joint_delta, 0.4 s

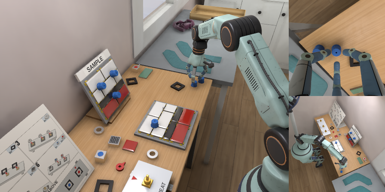R joints 56 47 65 10 63 -90, 339 -522 49, 0 1 -100, 86 51 0, 37, tips 0 -27 147, 23 13 146, -23 13 146. Torso joints 172. Base. Camera 174 550 732, 31 -73 -61, -92 -39 -1

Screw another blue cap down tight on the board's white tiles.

R501501508501491499499t500501500i500500500m500500500 B500500500
